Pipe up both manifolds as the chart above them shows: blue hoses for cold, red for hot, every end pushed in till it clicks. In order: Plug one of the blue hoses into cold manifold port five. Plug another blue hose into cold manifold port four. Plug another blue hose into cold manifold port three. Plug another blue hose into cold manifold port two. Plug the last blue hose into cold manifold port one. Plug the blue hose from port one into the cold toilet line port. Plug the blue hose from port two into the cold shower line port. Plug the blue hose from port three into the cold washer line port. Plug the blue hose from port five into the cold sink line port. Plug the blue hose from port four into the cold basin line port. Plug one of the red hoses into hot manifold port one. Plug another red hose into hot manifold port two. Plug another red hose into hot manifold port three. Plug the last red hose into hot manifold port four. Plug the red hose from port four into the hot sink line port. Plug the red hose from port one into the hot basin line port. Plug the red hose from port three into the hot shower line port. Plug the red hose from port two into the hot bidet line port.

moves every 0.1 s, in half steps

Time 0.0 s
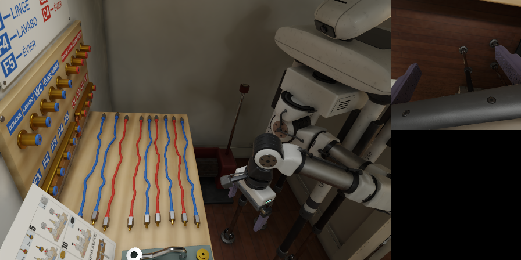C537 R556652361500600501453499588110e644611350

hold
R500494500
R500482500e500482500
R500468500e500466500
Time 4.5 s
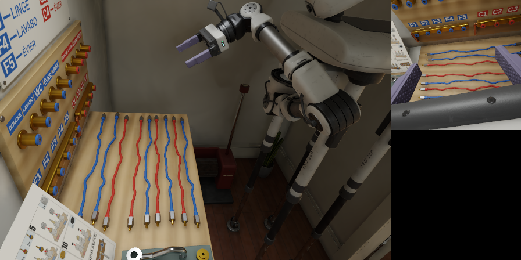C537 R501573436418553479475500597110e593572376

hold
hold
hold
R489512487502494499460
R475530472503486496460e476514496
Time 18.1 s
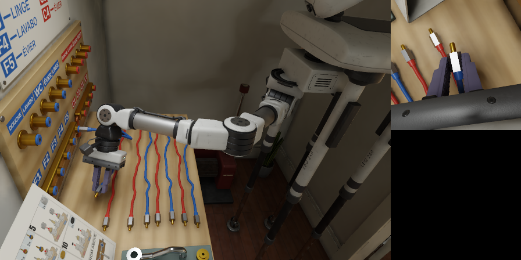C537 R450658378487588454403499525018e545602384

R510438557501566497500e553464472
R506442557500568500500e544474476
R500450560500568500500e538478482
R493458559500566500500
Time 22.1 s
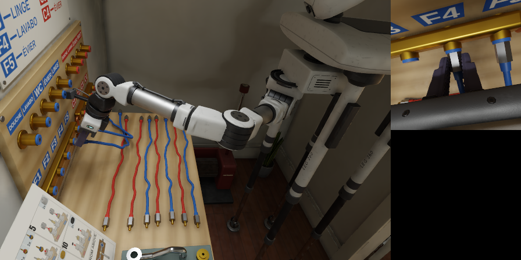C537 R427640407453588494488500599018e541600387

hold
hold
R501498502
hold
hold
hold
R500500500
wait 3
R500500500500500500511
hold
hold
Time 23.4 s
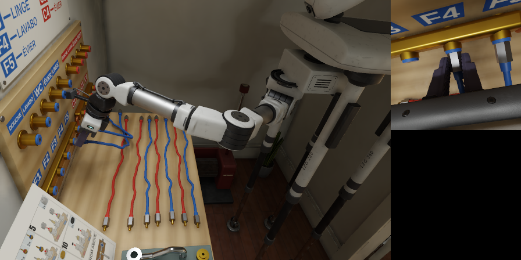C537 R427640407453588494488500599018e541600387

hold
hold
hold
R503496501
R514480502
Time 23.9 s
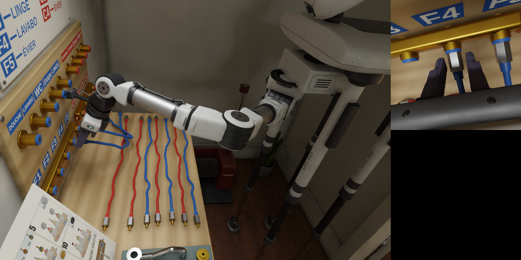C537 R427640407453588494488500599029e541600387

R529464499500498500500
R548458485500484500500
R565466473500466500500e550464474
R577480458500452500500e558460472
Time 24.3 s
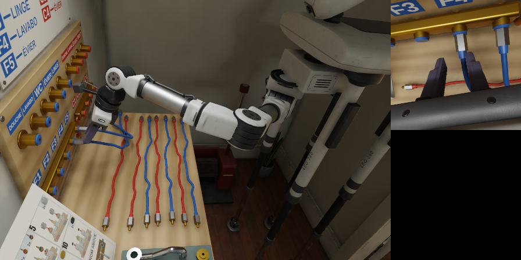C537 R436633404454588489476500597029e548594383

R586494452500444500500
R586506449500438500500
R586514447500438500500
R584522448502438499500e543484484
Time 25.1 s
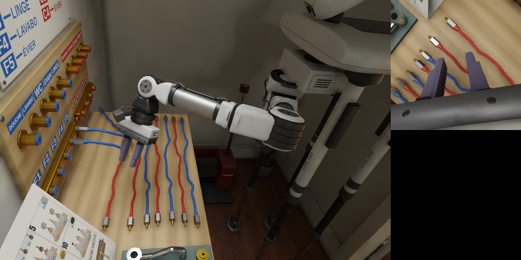C537 R471639384478588458411499545029e568588375

R564550458500438500500e512512492
R557562461502440499500e504518494
R549572463502442499500
R536582465500452500500
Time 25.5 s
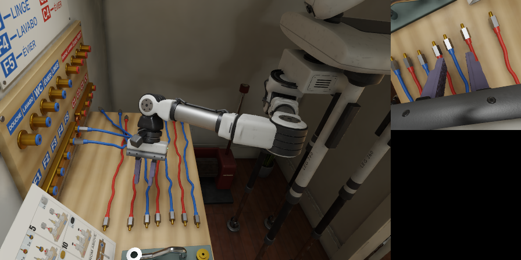C537 R483651376498588453400499503029e569592373

R525584470499464498500
R515568477499480498500e496530495
R507544488500492500500
R502518495
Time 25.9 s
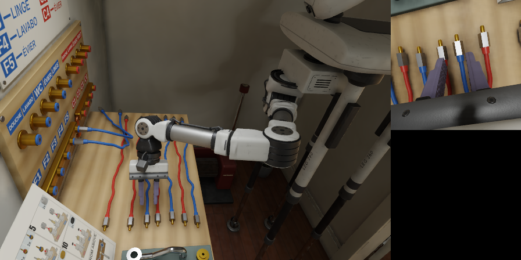C537 R487665371507588453401500486029e568599372

hold
R499500498
hold
R499504498
R498518492500502500500
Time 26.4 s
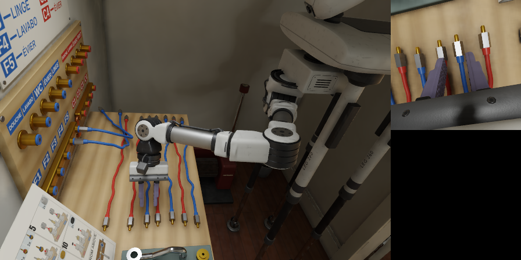C537 R487666371506588453401500486029e568599372

R497534484
R497546479502504499500
R498548479
R499542480
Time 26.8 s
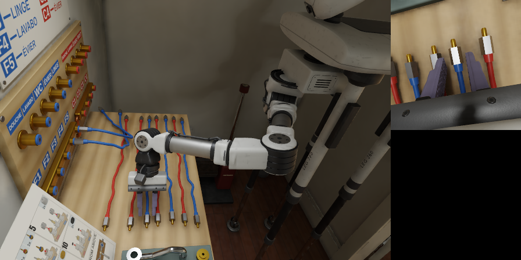C537 R486675367506589454401500488029e569604371

R499530485500500500471
R501516493e500500500
Re498494501
hold
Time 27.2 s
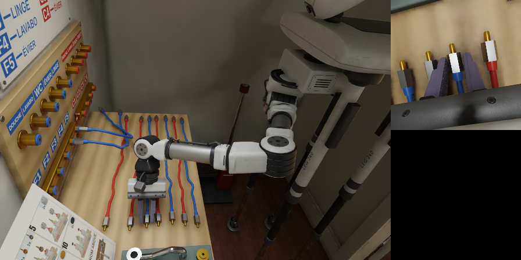C537 R486678365506588454401500488019e569606371

hold
hold
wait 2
R499480507500502500500
R495456518500506500500
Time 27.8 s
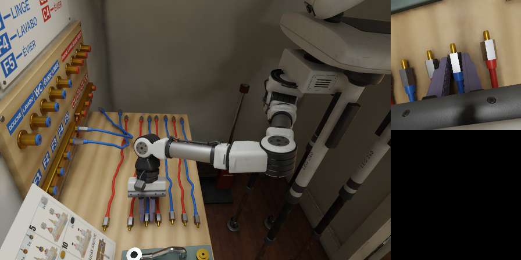C537 R486676366505588454401500489018e569605371

R481428529500522500500
R468416535500540500500e501454506
R458416536500556500500e505452506
R452426534500564500500e511462504
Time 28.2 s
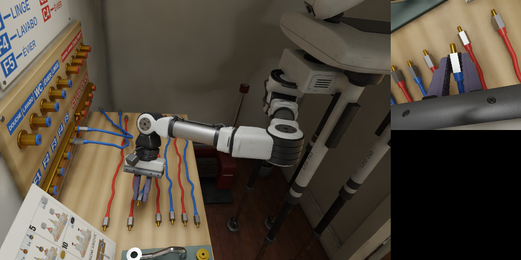C537 R479660373491588454402500520018e570597372

R450434533500568500500e512470503
R450438533500568500500e510476502
R446444535500566500500e505486502
R442452537500566500500e495496503
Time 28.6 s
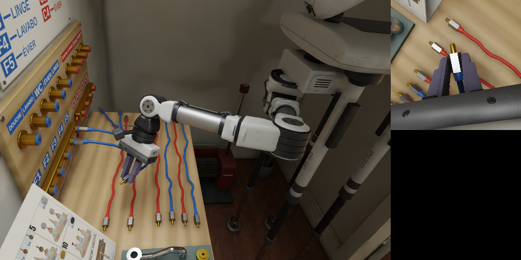C537 R470648379473588462419500558018e571592373

R439462539500568500500e488504503
R434468539500568500500e484508503
R432474539500568500500
R428480539500566500500
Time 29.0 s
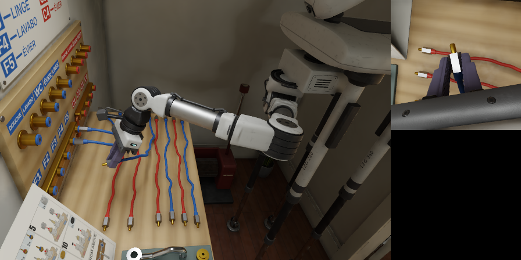C537 R456641387458588479455500589018e567593374

R420490532500558500500
R414496524500546500500e433524526
R427502511500528500500e440516527
R449502500e459506522
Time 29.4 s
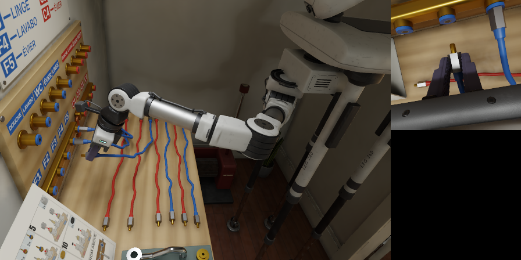C537 R438640392454589495488499599018e555598378

R474502497498502501500
R491500500
hold
hold
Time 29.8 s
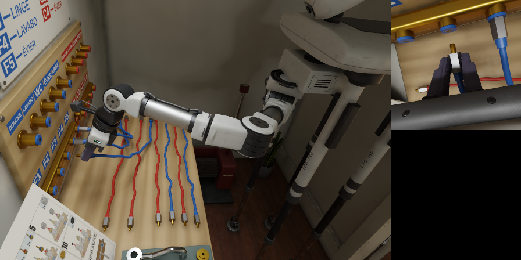C537 R436640392454588494488500599018e552598380

hold
hold
hold
hold
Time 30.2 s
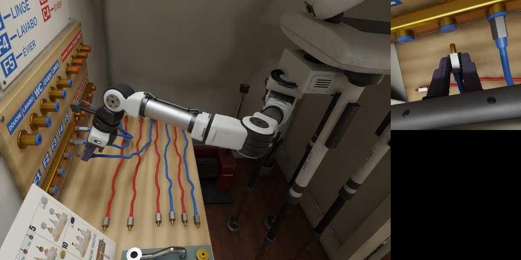C537 R436640392454588494488500599018e552598380

hold
hold
hold
R488500497
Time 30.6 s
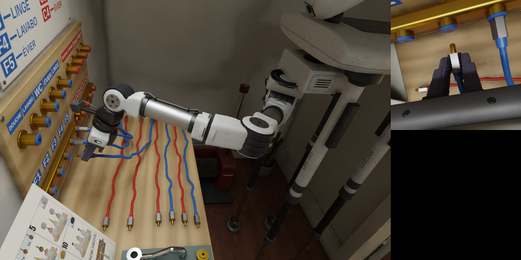C537 R436640392454588494488500599018e552598380

R476500496
R472500498
R479500497
R481500498
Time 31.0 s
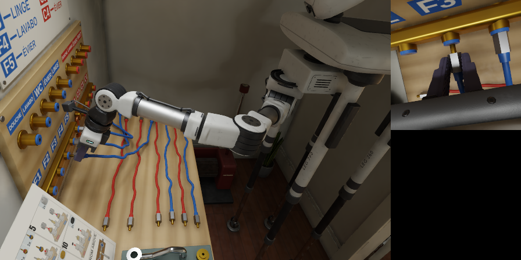C537 R431640391454589494488500599018e548599382

R481500498
R479502497
R479504497
R479504497
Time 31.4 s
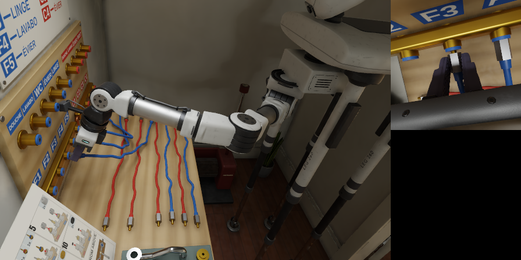C537 R429640391455589495488500599018e545600384

R476504496
hold
hold
R495502498
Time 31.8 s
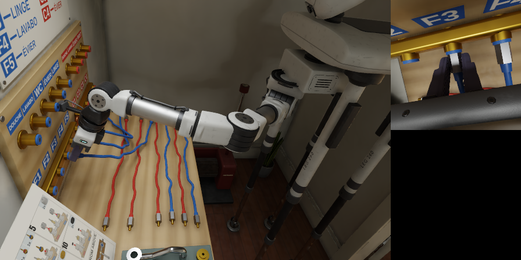C537 R428640391455589494488500599018e544600385

R504500500
hold
R504500500
Re504490500
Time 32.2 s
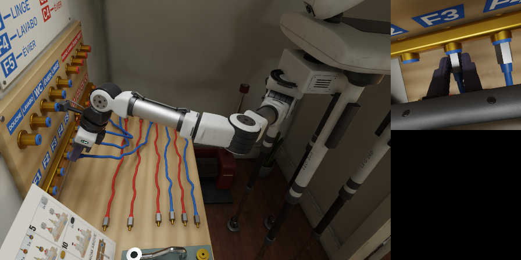C537 R428640391453588494488500599018e545600384

hold
hold
R500500500500500500500
hold
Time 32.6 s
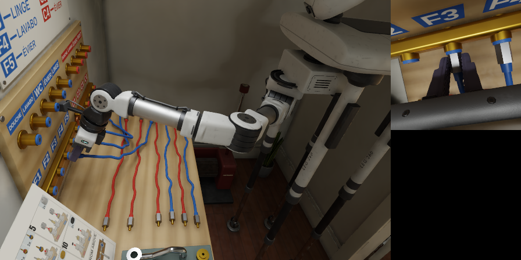C537 R428640391453588494488500599018e545599384

hold
hold
R502500499500500500511
hold
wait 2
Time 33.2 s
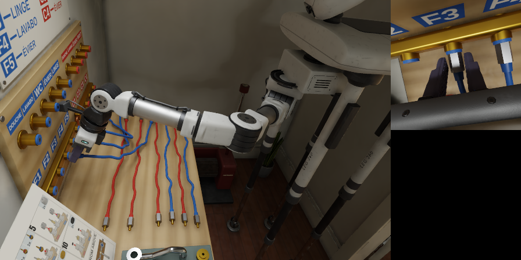C537 R428640391453588494488500599025e545599384

hold
hold
R500498500
R510482502
R526464503502498499500
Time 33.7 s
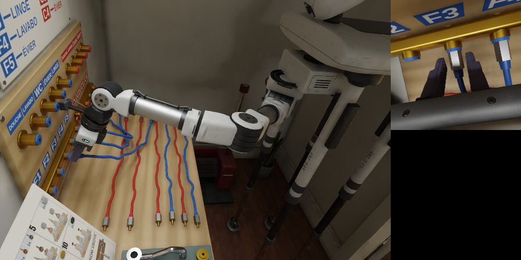C537 R430638391453588494488500599029e546598384

R556458495502484499500
R582466487500464500500e565460469
R605482478500448500500e584450466
R617496475500438500500
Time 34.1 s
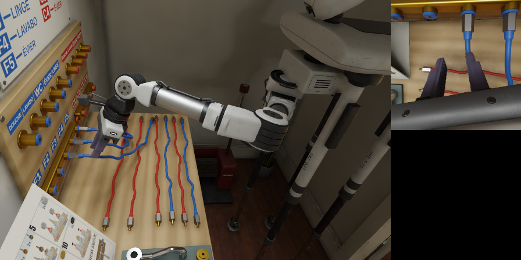C537 R448632388456588482461500592029e559591378

R623512474500432500500
R624522476500432500500e574470482
R625528477502432499500e569472487
R627530478502432499500e558502483
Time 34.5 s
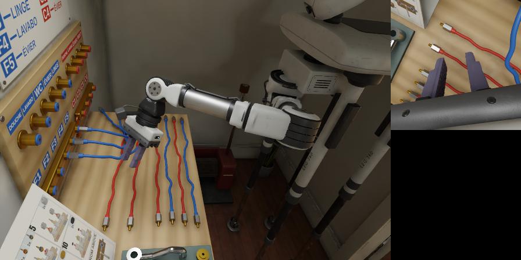C537 R470636384467588466427499568029e575584374

R623536478502432499500e553518481
R614544478502432499500
R601556480499430498500
R587568482499432498500
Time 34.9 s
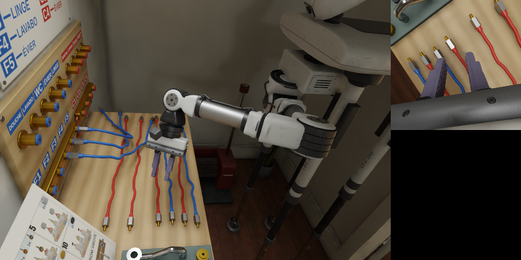C537 R494645380487588455404499526029e585588371

R571586481500440500500e506516495
R554596478502450499500e502518495
R535582481500468500500e497524495
R515560486500484500500e497524495
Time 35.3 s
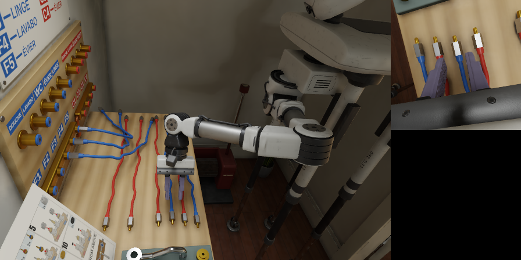C537 R506664376504588453401499490029e585592370

R505532493e498516496
hold
R500500500
hold
R499502498
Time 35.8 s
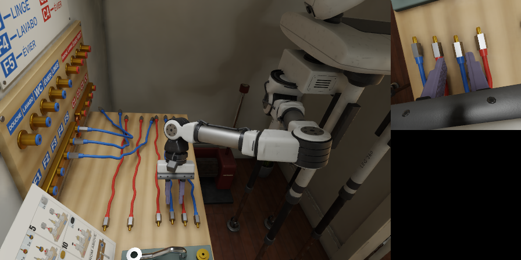C537 R506666375505588453401499489029e585594369

R497512495
R497528488501498497500
R496542482
R498548479
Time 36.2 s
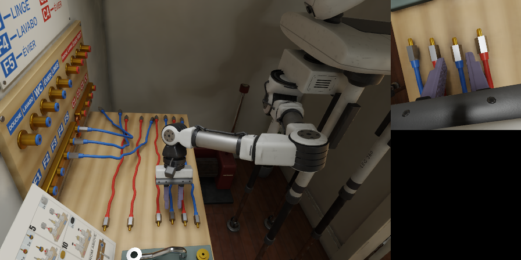C537 R505671373506588454401501488029e584597369

R500542482
R502534486500500500471e499514498
R501520493
hold
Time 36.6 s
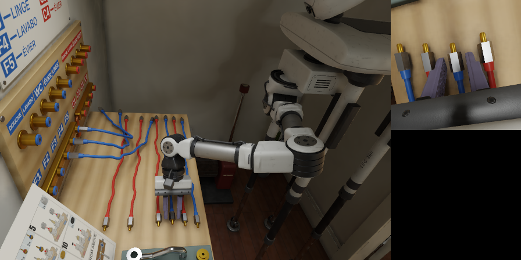C537 R505678370506589454401501488029e584601368

hold
hold
hold
hold
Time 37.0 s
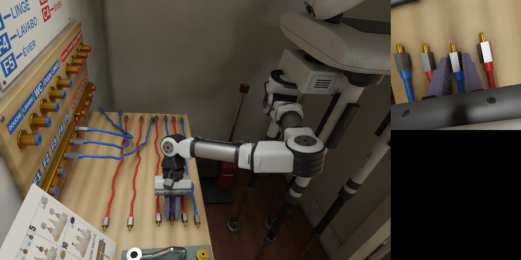C537 R505678370506588454401501488019e584601368

hold
R502504499500500500500
hold
hold
R500484504
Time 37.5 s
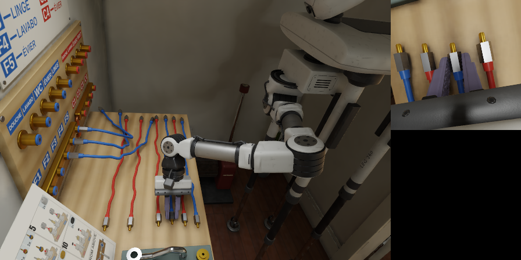C537 R505678370506588454401500488018e584601368

R494462512500504500500
R479434517500518500500
R462420518500532500500e500452509
R446422513500546500500
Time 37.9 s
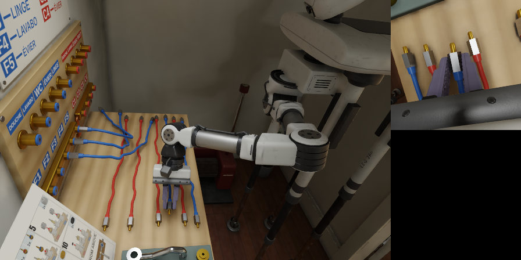C537 R501667373500588453400500500018e584595369

R437434508500556500500
R433440504500560500500
R430442503500562500500e500482504
R428446504500562500500e495486504
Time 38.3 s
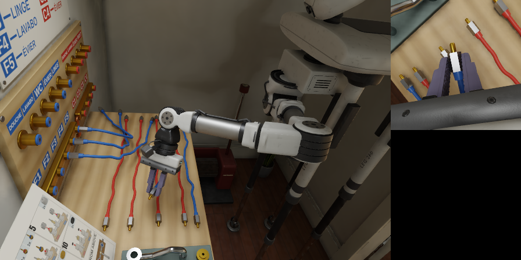C537 R488654374482589457408500540018e584590370

R427450504500562500500e488496503
R425458505500560500500e483506502
R421464507500562500500e479510502
R417472507500562500500
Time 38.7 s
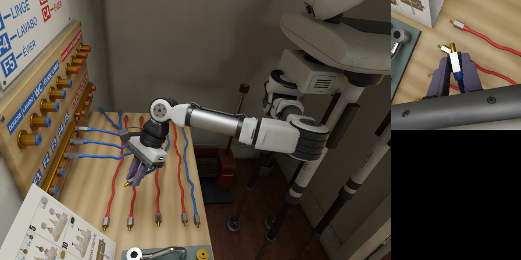C537 R472645375465589470434500576018e581590371

R415476508500562500500
R412482507500560500500
R410484508501558502500e442528513
R409492504500548500500e428526521
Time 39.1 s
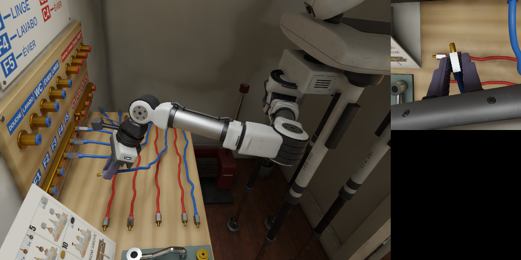C537 R454640376456589488472499596018e570596372

R413498500498534501500e426522527
R430504498498518501500e437514526
R454504498e460510519
R479502497498502501500e478502510
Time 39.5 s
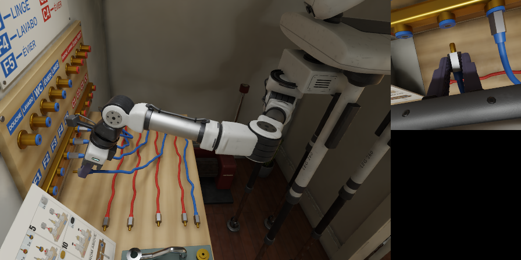C537 R439640376454589495488500599018e556599377

hold
R500500500500500500500
hold
R500500500
R499498498
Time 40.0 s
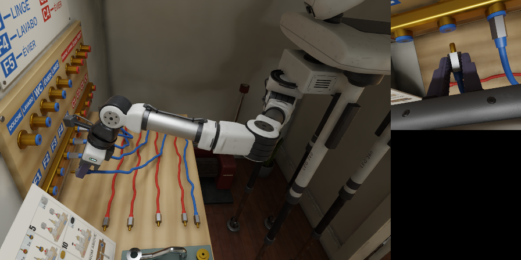C537 R438641376454589495488500599018e556599378

R488498497
R479496497
R475498499
R479500497
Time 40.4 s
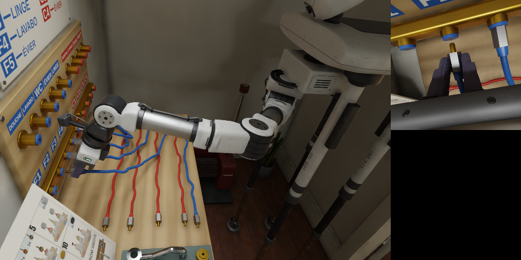C537 R435640375454589495488500599018e552600380

R481502498
R481500498
R479502499
R479504497
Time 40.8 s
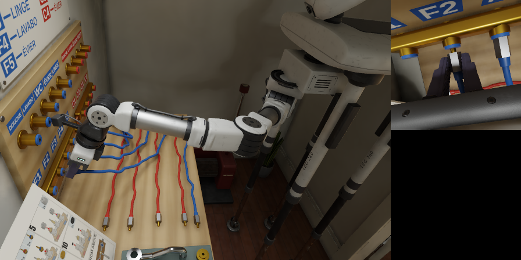C537 R432640375455589495488500599018e548600382

R479504497
R477504498
hold
R486504498
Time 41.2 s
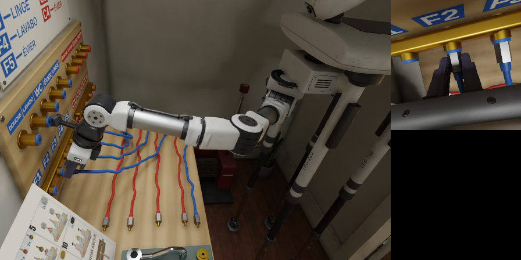C537 R430640375455589495488500599018e546601383

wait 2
R495502498
R503500501
R504500500
hold
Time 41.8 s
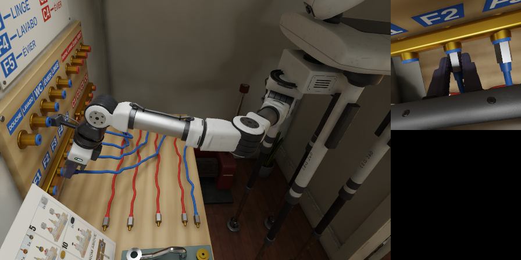C537 R430640375454588495488500599018e547601382

hold
R500498500500500500500
hold
hold
hold
R502500499500500500511
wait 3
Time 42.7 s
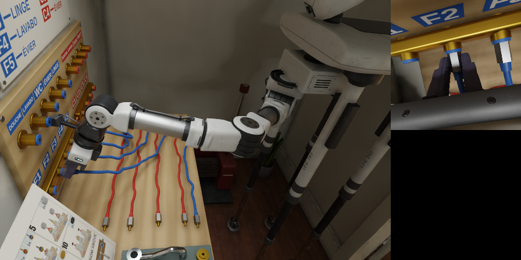C537 R430640375453588495488500599019e547601382

hold
hold
R501498502
R510484502
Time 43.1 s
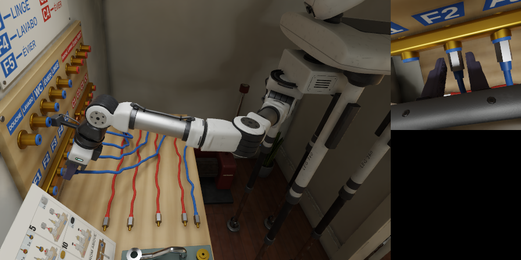C537 R431640375454588495488500599029e548601382

R521468503
R549460501500488500500
R578464500500472500500e570464466
R608478499500456500500e596458460
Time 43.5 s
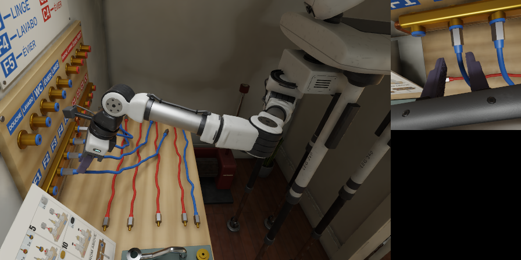C537 R443633375454588488476500597029e557596378

R626494499500446500500e605456465
R632508498502440499500e604462472
R635516499502440499500e595466481
R635524499502440499500e590470488
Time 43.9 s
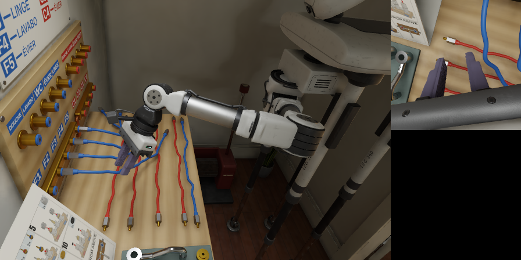C537 R470634375463588471439500579029e578588372

R635528499502440499500e581474494
R635530499502440499500e579476497
R634530502501440497500e572506492
R631536501499438498500e562524490
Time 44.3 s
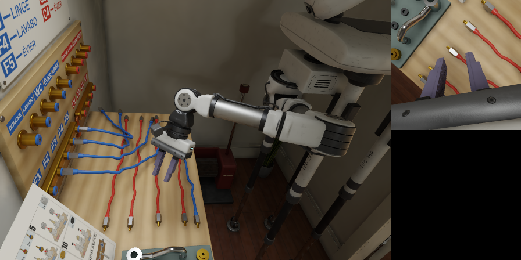C537 R494639375476588460414500551029e595585371

R623544501500436500500e556520493
R611554500500436500500e541510498
R598566501502438499500e523516498
R577580498501446497500e513512496
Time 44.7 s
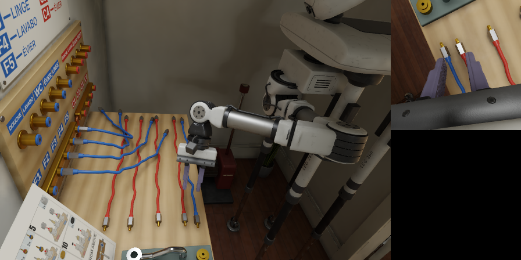C537 R520652376497588453400499504029e604589370

R557586490501458497500e505514496
R534574488500474500500e500520496
R515552490500488500500
R504528494
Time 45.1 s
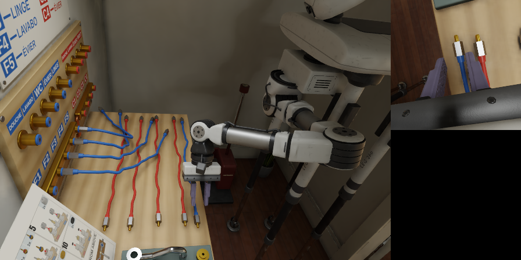C537 R526666374506588453401500488029e605592369

R501510497
hold
hold
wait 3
R498500501
